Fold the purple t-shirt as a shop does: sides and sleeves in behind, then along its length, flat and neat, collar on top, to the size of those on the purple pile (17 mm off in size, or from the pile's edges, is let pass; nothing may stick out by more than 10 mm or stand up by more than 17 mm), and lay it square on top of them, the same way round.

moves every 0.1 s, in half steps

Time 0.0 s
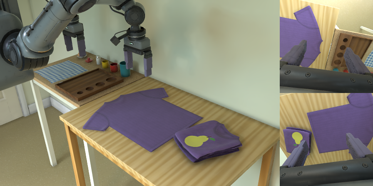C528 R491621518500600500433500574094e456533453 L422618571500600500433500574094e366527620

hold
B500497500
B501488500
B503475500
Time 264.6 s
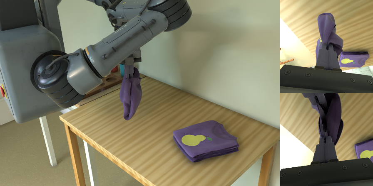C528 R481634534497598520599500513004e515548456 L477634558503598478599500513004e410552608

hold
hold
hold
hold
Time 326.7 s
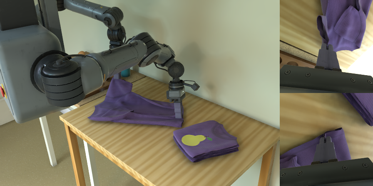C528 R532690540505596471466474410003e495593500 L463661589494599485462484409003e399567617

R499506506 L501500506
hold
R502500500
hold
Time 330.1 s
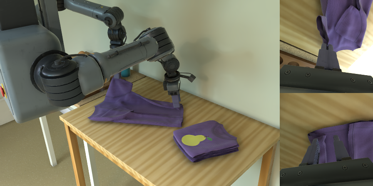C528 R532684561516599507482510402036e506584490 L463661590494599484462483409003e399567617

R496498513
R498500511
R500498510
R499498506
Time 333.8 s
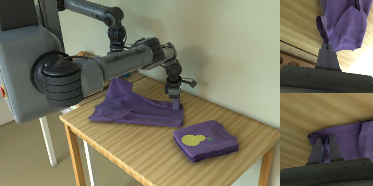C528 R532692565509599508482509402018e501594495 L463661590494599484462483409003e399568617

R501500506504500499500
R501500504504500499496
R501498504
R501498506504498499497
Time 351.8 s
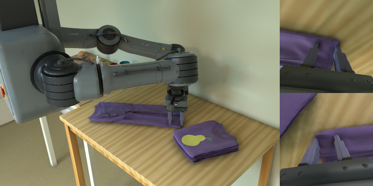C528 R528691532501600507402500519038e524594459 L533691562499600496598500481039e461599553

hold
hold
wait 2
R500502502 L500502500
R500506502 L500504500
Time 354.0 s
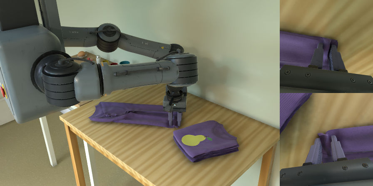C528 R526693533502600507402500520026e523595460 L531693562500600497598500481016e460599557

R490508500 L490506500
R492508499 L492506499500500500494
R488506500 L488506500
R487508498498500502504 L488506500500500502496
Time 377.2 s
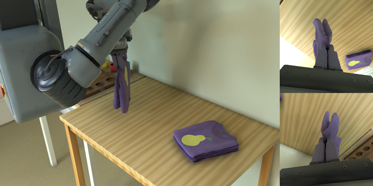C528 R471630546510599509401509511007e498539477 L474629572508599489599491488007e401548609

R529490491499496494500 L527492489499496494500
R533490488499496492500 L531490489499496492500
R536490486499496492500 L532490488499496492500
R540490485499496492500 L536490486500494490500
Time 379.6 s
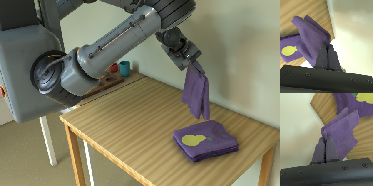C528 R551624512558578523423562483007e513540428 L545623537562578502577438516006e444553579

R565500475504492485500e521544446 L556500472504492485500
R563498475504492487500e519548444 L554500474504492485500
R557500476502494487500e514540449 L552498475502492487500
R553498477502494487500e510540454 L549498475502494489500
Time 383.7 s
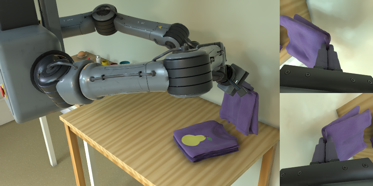C528 R590635497570560538443580479006e520570401 L581635522578560517557420521006e462576544

R498522500 L498522498e502524510
R496522501 L496522499e503518508
R496518499e503520495 L496518501e501510506
R493516497e501520492 L496516499e501506504
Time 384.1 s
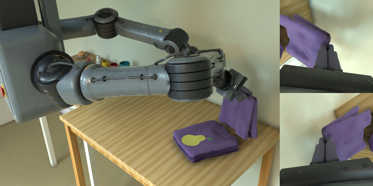C528 R589640497570560538443580479006e520573401 L580640522578560517556420521006e462580545

R489512496500498500500e499510492 L489512496500500502500e499504508
R485508494e496504490 L483510493e498500513
R478506492498500502500e496502490 L476508492498500502500
R472506491 L472506493498498502500
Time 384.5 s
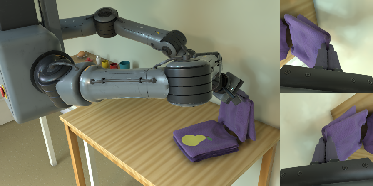C528 R585642495570561538443579478006e520574399 L576642520577561517557421522006e462580548

R472506491498500502500 L472506491499498504500
R472508489499500504500 L472508489
R474506488 L472506491500500502500
R474508490498500502500 L474506490500500502500
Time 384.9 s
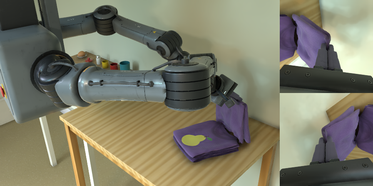C528 R579643493568563537441577477006e518575396 L570643518576563517559422522006e461579551

R476510490 L476508490498500502500
R478508492498500502500 L476510492498500502500
R476508492 L476510492
R476508492 L478508492500500502500
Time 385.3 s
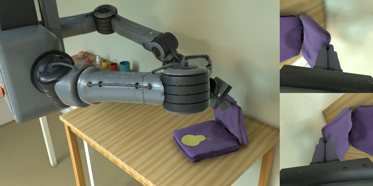C528 R574645491567564537440576477006e518576394 L564645516575564517560423523006e461578554

R478508490500500502500 L478508492
R480508491 L480508491498500502500
R481508493 L481508493
R483508493498498502500 L483508495
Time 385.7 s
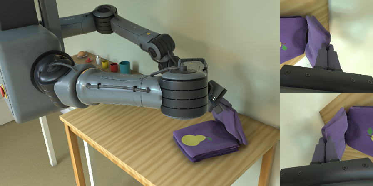C528 R569647489567565537439576477006e516577391 L560647514574565516561424523006e461579556

R489504496 L489506494
R498500498
hold
R500500500
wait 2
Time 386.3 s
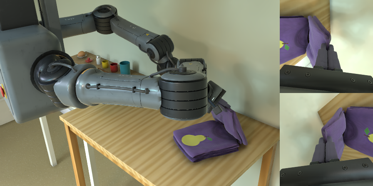C528 R568647489566566537438575476006e516577391 L559648514574565516561424523006e460579556

hold
R493504497500502498500 L494502499500500502500e500494498
R489508496 L485506496501498504500e501494494
R485510494e497498496 L483508493499498504500
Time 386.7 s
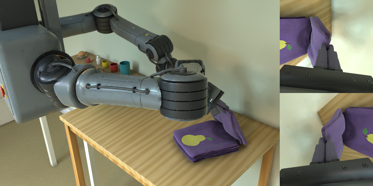C528 R567649488567565536439575476006e516578391 L557649513573566517562425524006e461578556

R483510493 L483510493
R481510493 L483510495498500502500
R479514494 L479512494
R480514491 L478514492498500502500
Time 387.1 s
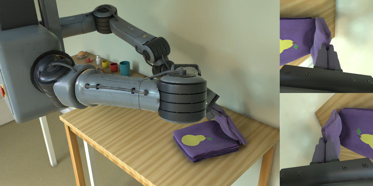C528 R562651487567565536439576476006e515578389 L553651511572568516564427524006e460579557

R478516492 L478518490499500504500
R476518492e494524487 L476518492
R476520492e494524487 L476518490500500502500
R476522490e494514489 L476520492
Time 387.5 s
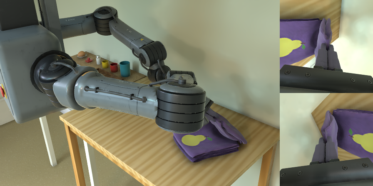C528 R557655485567565536439575476006e514582387 L548655509571569516565428525006e460581557

R476522490 L476522490498500502500
R476524490500500502500 L476524492
R476526492 L476526492
R478526492499500504500 L478528492500500502500
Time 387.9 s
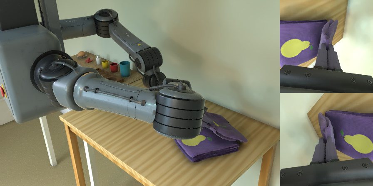C528 R552661483566566536438575476006e513584385 L542660507570570515566429525006e460583558

R478528492 L478528492
R480526491499500504500 L478526492
R480526491e497514494 L480526491
R481522493498500502500e497518494 L483524493e501506496
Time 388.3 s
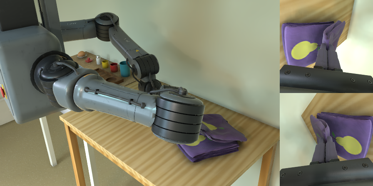C528 R548667481564568535436573476006e513587384 L538666505569570515566429525006e461587557

R483522493498500502500 L483522493
R485520494498500502500 L485520494
R487520494 L485520494
R485518496 L487516494
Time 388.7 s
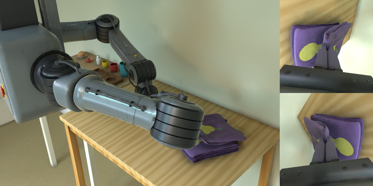C528 R544671480563570535435572475006e512589383 L535671504569570515566429525006e461589557

R487516496 L487516494
R491514495500500502500 L489516496
R493512495 L491512497
R495506497 L496506499
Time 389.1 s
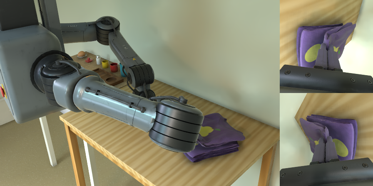C528 R542674479562570535434571475006e512591383 L532673503569570515566429525006e461591556

hold
L500500500
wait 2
R500498500 L502498500498500500500
R500494500498500500500 L502496500
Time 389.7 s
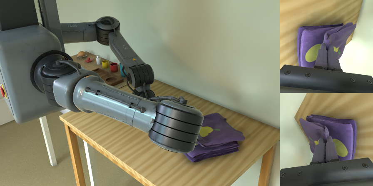C528 R542674479562570535434571475006e511591382 L533673503569570515566429525006e461591556

R500492500 L504494499500502500500
R500492500500502500500 L504492499500504500500
R500490498500504500500 L504490501500504500500
R500488500500506500500 L504488501500504500500
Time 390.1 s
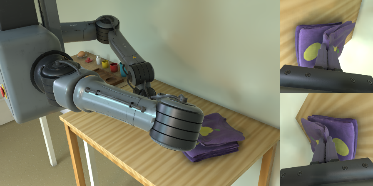C528 R542672479563570533434571476006e512590383 L533672503570571513567430524006e461589557

R500486500 L504486501500506500500
R500484500500504500500 L504484501
R502484500498504502500 L504484501500504500500
R504482499498504500500 L504484499
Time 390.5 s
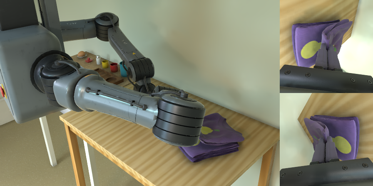C528 R542669479564571531432570478006e513589385 L534668503570571511568430521006e460587559

R504482499 L506482501500502500500
R502482500500502500500 L504480501500502500500
R502480500500502500500 L504480501500502500500
R502480500500502500500 L504480501500502500500
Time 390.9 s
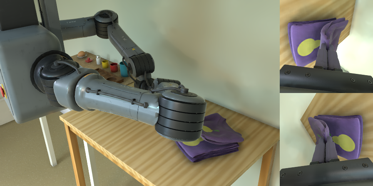C528 R543664478564570530432571479006e514587387 L535664504570570510568429520006e460585560

R502484500500502500500 L504482499e498484500
R502486502 L502484500e500484498
R502486502 L502488500
R502488500 L502490500
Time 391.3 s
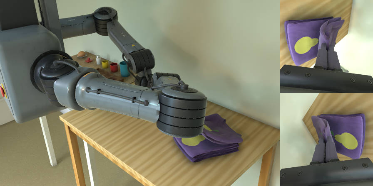C528 R543661479565570529432571480006e515585387 L536661504570570509568429520006e460582561

hold
L500498500
R500500500
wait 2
R506494501 L507494503500502500500
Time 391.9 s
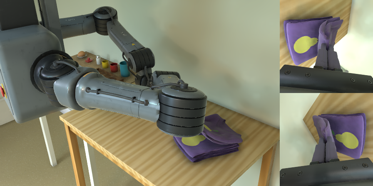C528 R543660479565570529432571480006e515585387 L536660504570570509568429520006e460582561

R513488504 L513488504
R517484505 L515486506
R515484506502500500500 L515486506502500498500
R515484506 L517486507
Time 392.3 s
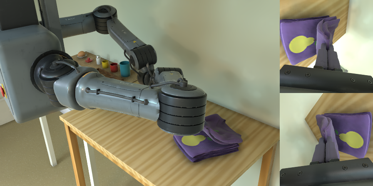C528 R546657480565570530432571481006e515584387 L539657505571570509568429519006e459580561

R517484505500500498500e503488506 L517486507
R521484506e505488507 L519486507500498498500
R522484508e501494504 L519486507
R520484509502498498500e498494498 L519484507
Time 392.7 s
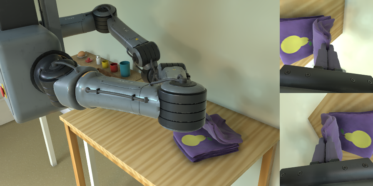C528 R551654481565570530433571480006e515582388 L543654506571569510567428520006e459579561

R521484506 L521486506500500498500
R521484506 L521486506502500498500
R524482508502500498500 L524482508502500498500
R526482510501498496500 L524484510500498498500
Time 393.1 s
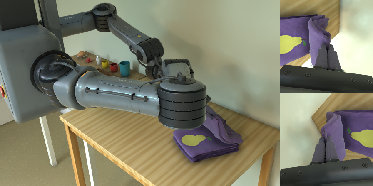C528 R556650483566568531434573481006e515581388 L548651508572568510566427519006e459578560

R526484510 L524484508500498498500
R528482509500498498500 L526484508501498496500
R528480509501498496500 L528484511
R530480511 L530484511501500496500
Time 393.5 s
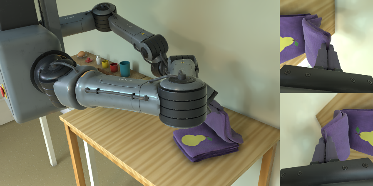C528 R562646485567567532436574480006e515580389 L554647510573567511564426520006e460577559

R530482511501500496500 L530482511501498496500e502490487
R532482511501498494500 L530484511501498496500
R532484511501498496500 L530484509501498496500
R530486511501500496500 L528488511501498496500
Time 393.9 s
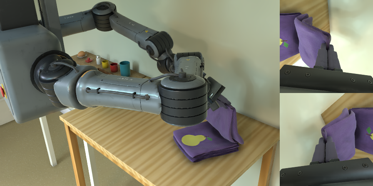C528 R569642487569564533438576480006e516580390 L561644512575564513562424520006e460576556

R530488511501500496500 L528488509501500496500
R528490509502498498500 L528490509501500496500
R526492510502498498500 L526492510
R528494509e504492510 L526496510
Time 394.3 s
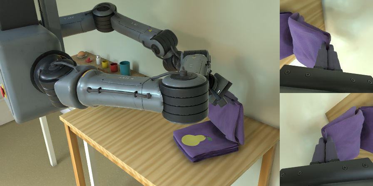C528 R575640490570563534440578480006e517579392 L567642514577563514560422519006e461577554

R528494509 L526496510500498498500
R526494508502498498500 L526496508
R522496508 L521496506502500498500
R515498506500500498500 L515496506
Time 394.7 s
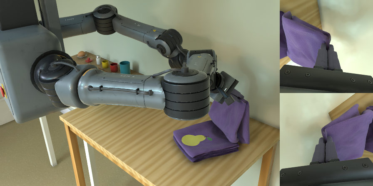C528 R581639491570562535441578480006e518579394 L572641516577562515559422520006e461578551

R509496505 L509498505
R498500500 L500500500
R489502496 L489502496
R481502493 L481502493
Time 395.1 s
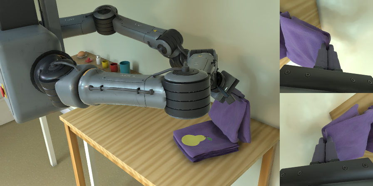C528 R581639492571561535441579480006e518579394 L572641516578561515559421519006e461578551

R476502492 L476502492
R474504490500500502500 L474504492498500502500
R472506489 L472504491e498490511
R474504490498500502500 L474504490500500502500e497490507
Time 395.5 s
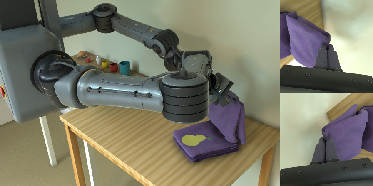C528 R575640490570562535441578480006e517579391 L567642514577562514559422520006e461577554

R476504490 L474506492e497492507
R478502492 L478504492498500502500e499496506
R476504492498500502500 L478504492
R478504492 L478504492500500502500
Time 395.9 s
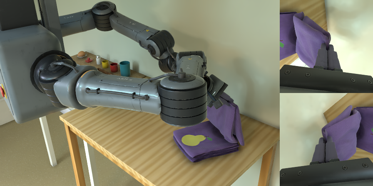C528 R570641488569564534440577479006e516579390 L561643512576563514560423520006e460576556

R478504492 L479504494500500502500
R478504492498502502500 L479504494498500502500
R479504494 L481504493498500502500
R481504495500500502500 L481504493499500504500
